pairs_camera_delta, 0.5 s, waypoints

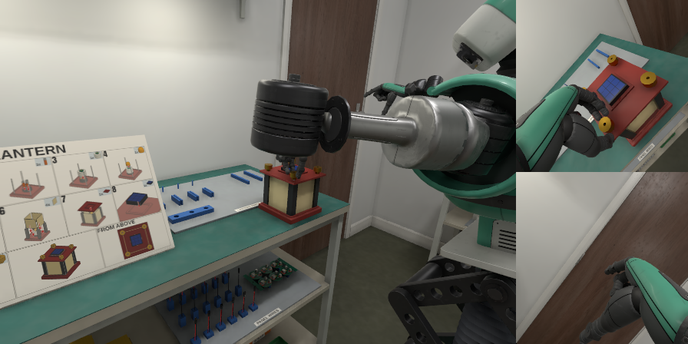R 477 -274 1205, -43 56 71, -44 -82 37, 72, tips 16 -12 123, 15 106 123, 6 44 74, -10 40 66, -21 39 59. L 106 -1 856, -2 95 30, 42 28 -86, 29, tips 15 -25 124, 24 -69 125, 6 -69 126, -9 -41 64, -22 -40 57. Base. Camera 416, 4 -95 -30

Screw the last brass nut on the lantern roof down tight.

R: position x=+0 y=+0 z=+0 grip=-1 thumb thumb_x=+0 thumb_y=+1 thumb_z=+0 index index_x=+0 index_y=-1 index_z=+1 middle middle_x=+0 middle_y=+0 middle_z=+0 little little_x=+0 little_y=+0 little_z=+0 | L: position x=+0 y=+0 z=+1 rotation rx=+1.4 ry=-54.6 rz=-17.1 grip=-9 thumb thumb_x=+0 thumb_y=-4 thumb_z=+0 index index_x=+0 index_y=+4 index_z=+0 middle middle_x=+0 middle_y=+6 middle_z=-1 ring ring_x=+0 ring_y=+0 ring_z=+1 little little_x=+0 little_y=+1 little_z=+3 | base forward=+0 left=+0 turn_left=+0.0
